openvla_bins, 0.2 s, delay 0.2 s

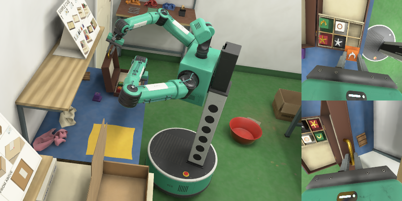R -280 -334 1983, -46 69 56, -88 -40 -24, 16. L -86 -101 1941, -11 64 76, 99 14 3, 33. Base. Camera 2007, 13 -78 -61

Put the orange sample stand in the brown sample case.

128 128 128 128 128 128 37 129 120 148 138 129 128 0 128 128 128
